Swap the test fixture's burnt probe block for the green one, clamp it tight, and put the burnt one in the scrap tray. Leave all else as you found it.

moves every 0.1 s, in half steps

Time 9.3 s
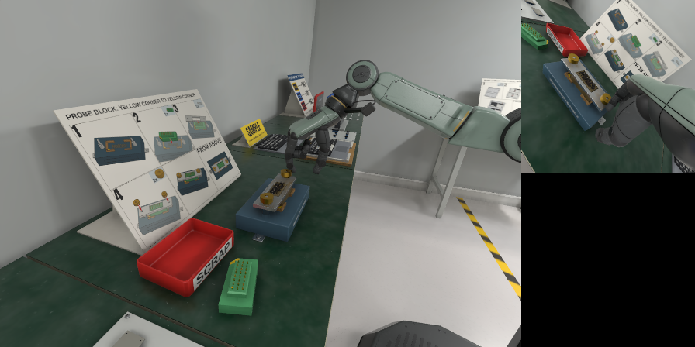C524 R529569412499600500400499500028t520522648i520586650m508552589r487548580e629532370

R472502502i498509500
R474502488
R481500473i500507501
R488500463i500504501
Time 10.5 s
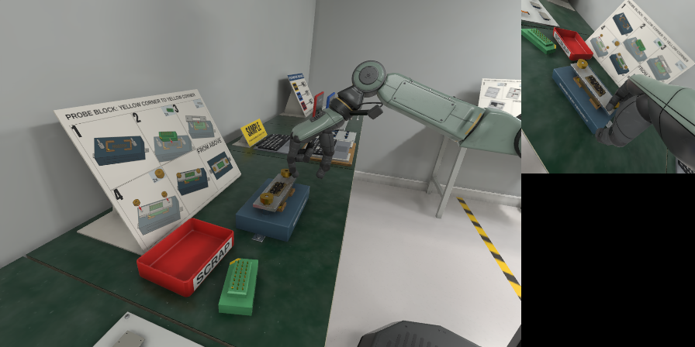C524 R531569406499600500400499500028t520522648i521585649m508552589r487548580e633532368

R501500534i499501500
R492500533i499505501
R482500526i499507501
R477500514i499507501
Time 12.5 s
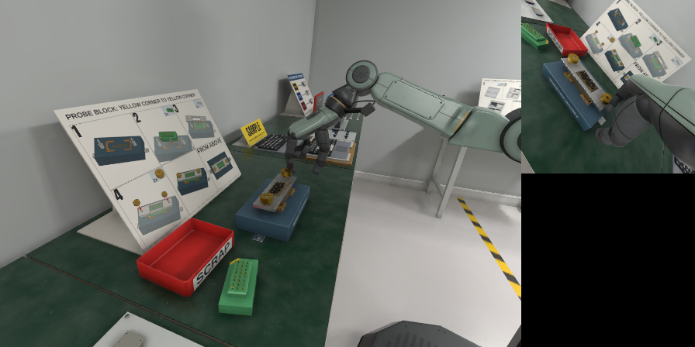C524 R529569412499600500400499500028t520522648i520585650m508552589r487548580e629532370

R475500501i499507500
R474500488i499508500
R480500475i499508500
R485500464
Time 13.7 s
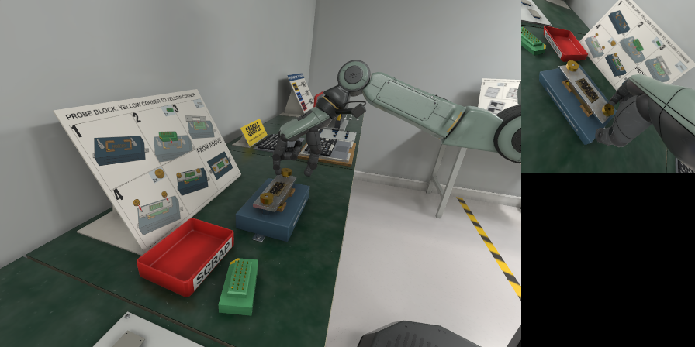C524 R523569408499600500400499501035t520521648i518599650m508552589r487548580e626532372

R515502471i502484499
R523502471i503482499
R531502480i502480498
R533502495i501481498
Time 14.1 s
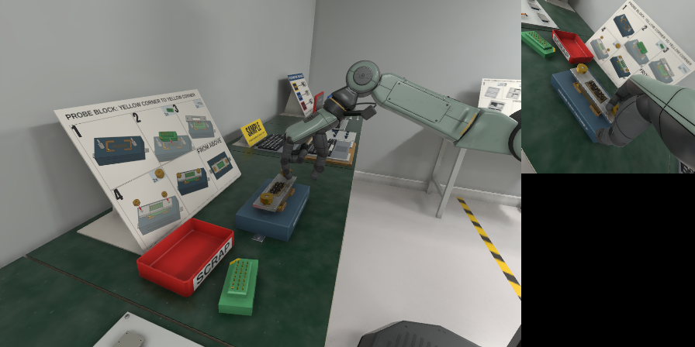C524 R527569403499600500400499500027t520521648i521583649m508552589r487548580e631532369

R528500510
R518500522i499506501
R512502531i499511501
R501502532i499511501
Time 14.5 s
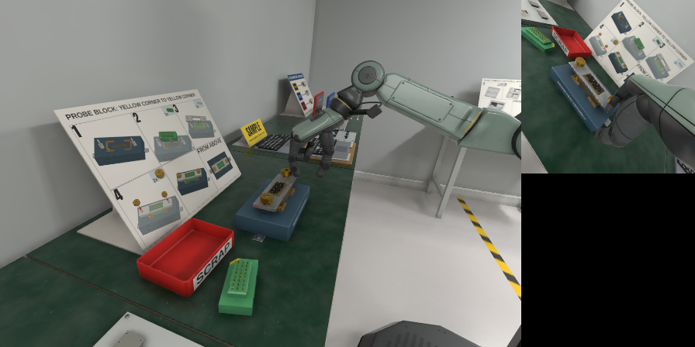C524 R531569408499600500400499500027t520522649i521583649m508552589r487548580e633532368

R492500533i499509500
R483500528i498510501
R473502519i498510501
R472502504i498510501
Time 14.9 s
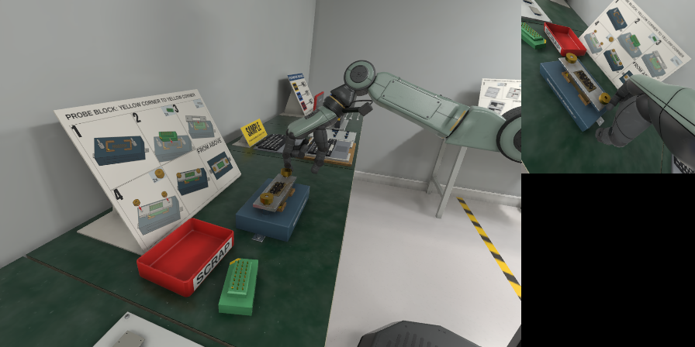C524 R527569413499600500400499500030t520522648i519589650m508552589r487548580e628532371

R472500488i499509500
R479500473i499506500
R487500465i500502500
R499500460i501498500
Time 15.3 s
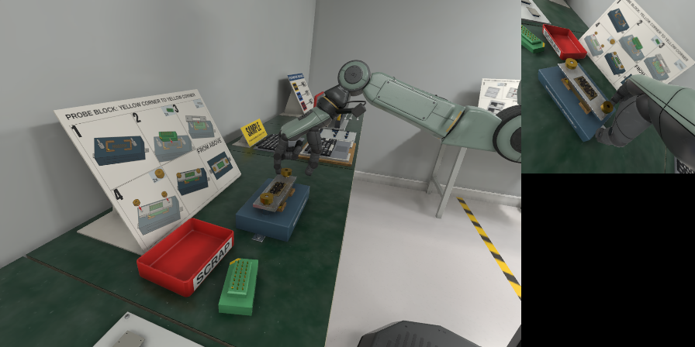C524 R523569409500600500400500501036t520521648i518601650m508552589r487548580e626532372

R509500461i502493500
R518500468i502490500
R525500478i502487499
R529502494i501486499
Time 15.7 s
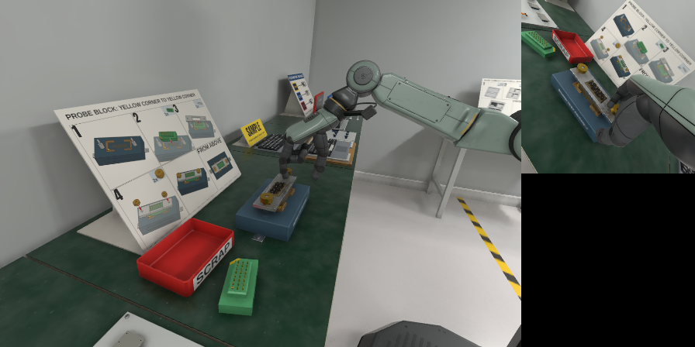C524 R527569402500600500400500500032t520521648i520593650m508552589r487548580e631532369

R526502510i500490499
R518500522i500494500
R512500531i500498500
R500500535i499502501
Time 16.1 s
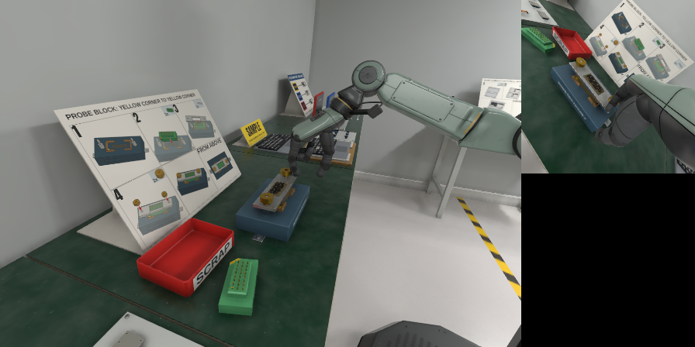C524 R531569408499600500400499500027t520522649i521583649m508552589r487548580e633532368

R492502535i499504501
R484502526i498507501
R477500516i499507500
R473500500i499507500
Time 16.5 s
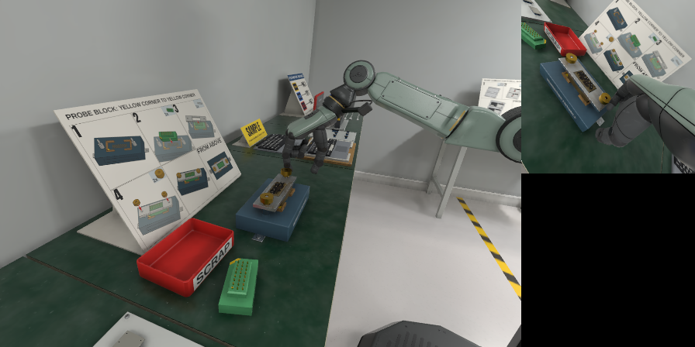C524 R527569413500600500400500500030t520522648i519589650m508552589r487548580e628532371

R474500488i500505500
R482500476
R487500467
R474494474i501496500
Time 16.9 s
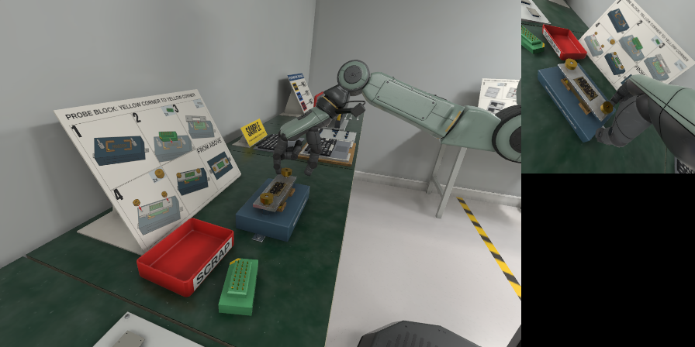C524 R523569409500600500400500501034t520522648i518598650m508552589r487548580e626532372

R460490488i502492500
R467490499i501494500
Ri500498500
hold
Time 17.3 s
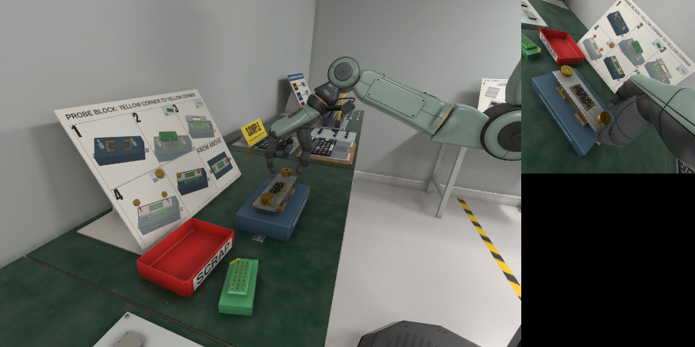C524 R517568408500600500400500500031t520521648i519591650m508552589r487548580e621532374

hold
hold
hold
R498502499t500502500i500497500
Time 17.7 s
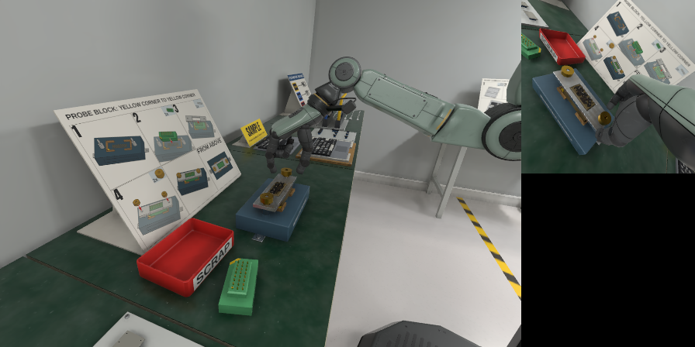C524 R517568408500600500400500500031t520522648i519591650m508552589r487548580e622532374

R498504499t500504500i500495500
hold
R501502498t499504500i500495500
Rt499504500i500495500
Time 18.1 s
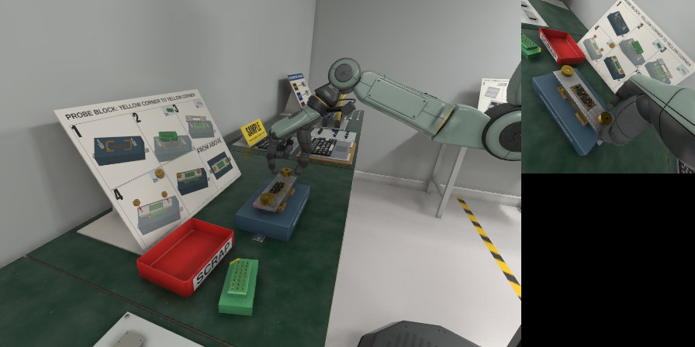C524 R517568408500600500400500500024t519526649i520585650m508552589r487548580e622532374

R500504500i501495500
Rt500504500i500495500
R500500500t500504500i500495500
Rt500504500i500495500
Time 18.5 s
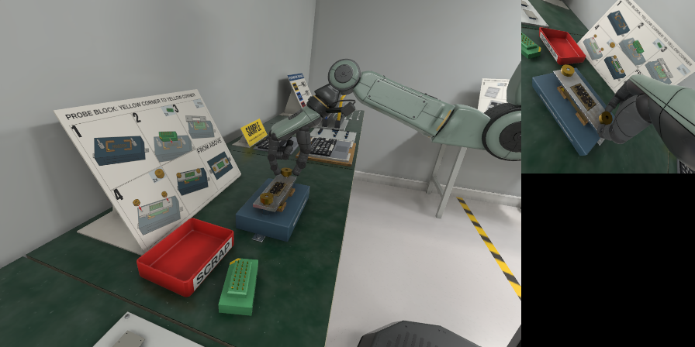C524 R517569408500600500400500500016t519530649i520579650m508552589r487548580e622532374

Rt500504500i500495500
Rt500504500i500495500
Rt500504500i500499500
Ri501496499
Rt501508498i502491497m500500497r500501497
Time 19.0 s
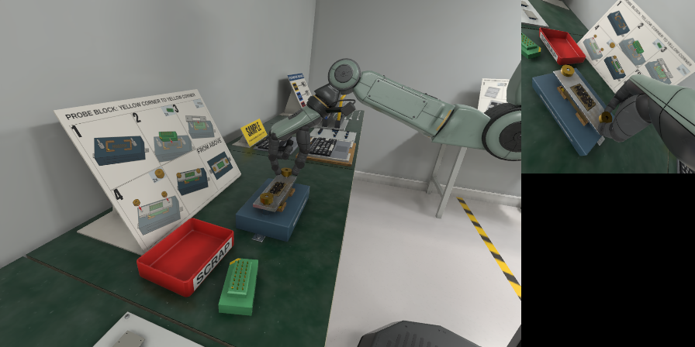C524 R517569408500600500400500500012t519533649i521577650m508552589r487548580e622532374

R500498500t501513497i502485496m500499496r500500496
Rt502513496
R500496500t501514496i502485496m500500496r500500497
R500482500500502500500m500500496r500500497
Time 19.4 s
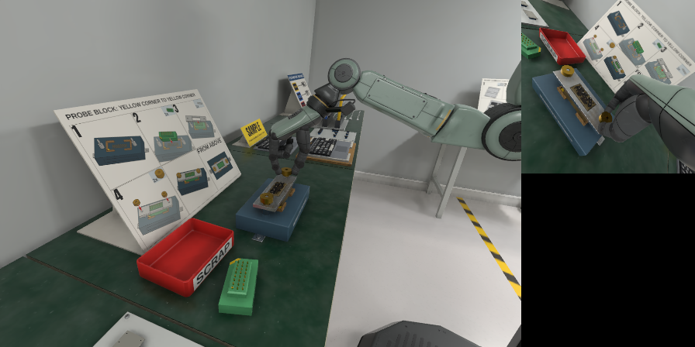C524 R517568408500600500400500500010t519534648i521576650m508552585r487548575e622532374

R501466502m500500496r500500497
R506464508500506500500m500500496r500501497
R514476517500510500500m500500496r500501497
R523496528500512500500
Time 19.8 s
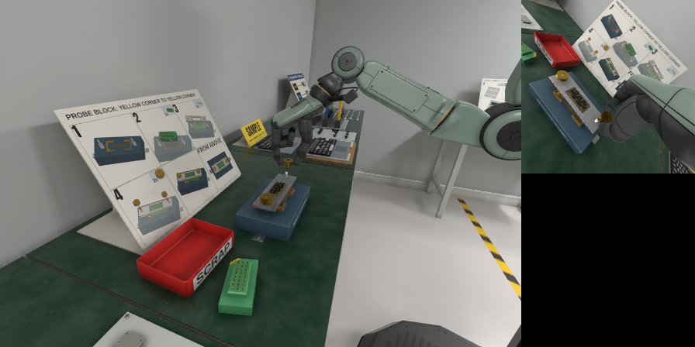C524 R518562409499600500400499505010t519534648i521576650m508552580r487549571e621532374

R532516539501516498500m500501497r500501497
R538536549501520498500
R540552554500524500500
R541564552500524500500t502514497m500501499r500502498
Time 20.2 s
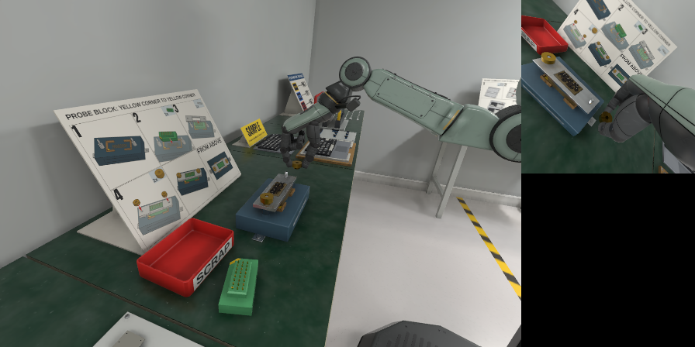C524 R526569420500600500402500520011t519534648i521576650m508553577r487550568e627532372

R536566546500524500500
R529562536502522501500
R520554525502518499500
R511542514502512499500
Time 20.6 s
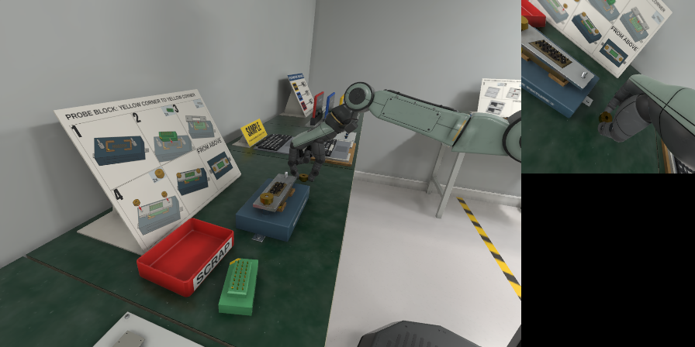C524 R533583428500600499406501535011t520534649i521575650m508554576r487552567e631532369

R505528506502506501500
R502514501
R500504500
hold
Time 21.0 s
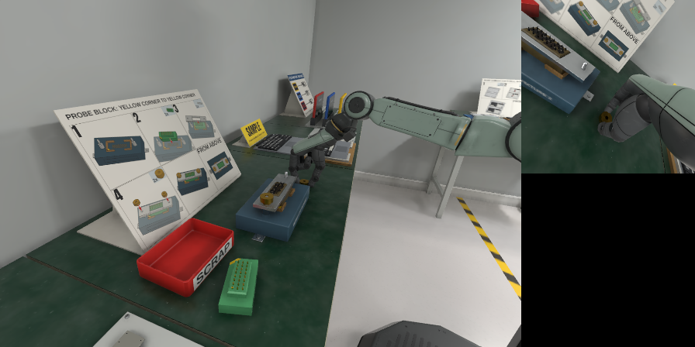C524 R534586428500600500407500537011t520534649i521575650m508554576r487552567e631532369

hold
Rt501507498i501493498
Rt500501500i500501500
R500498500t500499500
R500494500i500501500
R500480500t500499500
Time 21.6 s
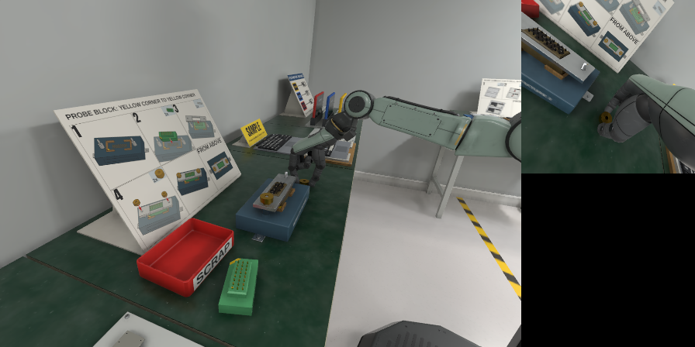C524 R534585428500600500407500537014t520532649i521577650m508554576r487552567e631532369

R500464500i500501500
R499450498500502500500t500495500i499505500m500500501r500500501
R495446490500506500500t500493500i499509500m500501504r500498505
R485448473500508500500t500492500i499510500m500500506r500496508
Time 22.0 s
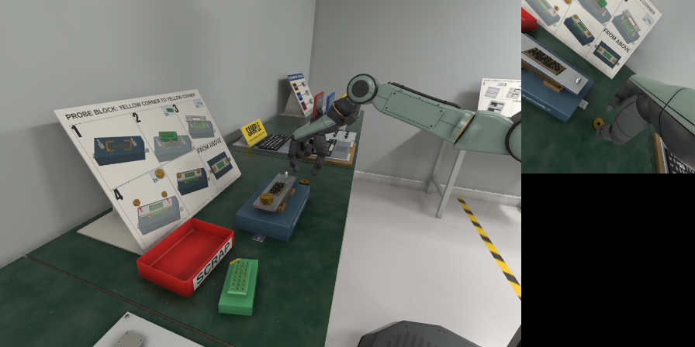C524 R533575427499600500408499540023t519527649i520584650m508554579r487551570e631532369

R474452455498512499500t500496500m499500507r500497508
R464456437498514499500m499500507r500499507
R458460423500516500500m500499506r500500505
R454468416500518500500m500500503
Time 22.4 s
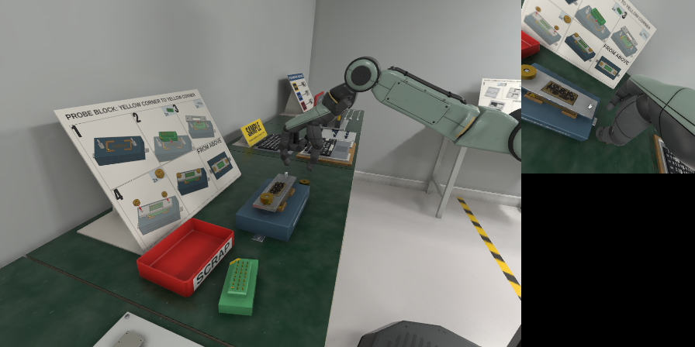C524 R525565412500600500414500551028t519524649i520589650m508553587r487549579e630532369

R454474416500518500500m500500502
R454480416498516499500m500500502
R453482413498516499500
R451488411498516499500m500499501
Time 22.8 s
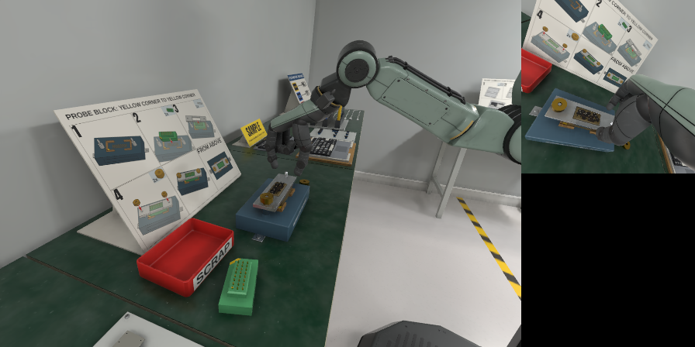C524 R514561393500600500421500562028t519524649i520589650m508553589r487549579e623532370

R453492413498516499500
R457498420498516499500
R462504432500514500500
R473514450500510500500
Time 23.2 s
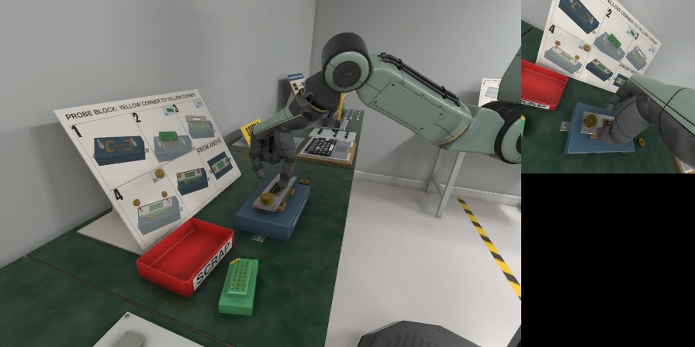C524 R505561377500600501429500571028t519524649i520589650m508552589r487549579e612530367

R484520468498506499500
R492514485
hold
hold
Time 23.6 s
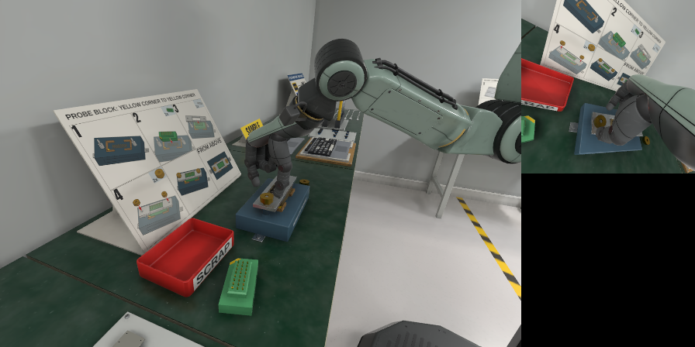C524 R503564374500600500431500572028t519524649i520589650m508552589r487549579e609530365

hold
R502510501t500505500i500495500
R502520501t500506500i500493500
R502524501499502502500t500506500i500493500
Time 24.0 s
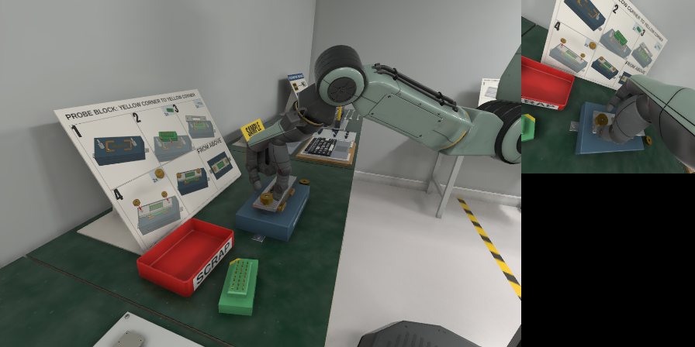C524 R503566374500600500431500572020t519529649i520584651m508552589r487549579e610530365

R502522501t500505500i501493500
R500518500t500505500i501493500
R500510500t500505500i501493500
R500506500t500505500i501493500
